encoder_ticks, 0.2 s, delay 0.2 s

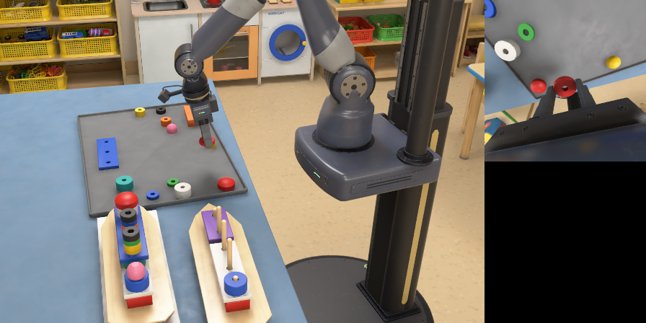R joints 17 35 101 -3 54 -7, 403 -113 105, -17 1 -99, -14 -99 1, 40. Torso joints 517. Base. Camera 794 1232 865, -29 -81 -51, -94 34 0
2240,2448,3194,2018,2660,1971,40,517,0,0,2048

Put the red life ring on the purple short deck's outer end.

2044,2420,3168,2065,2715,2138,30,517,0,0,2048
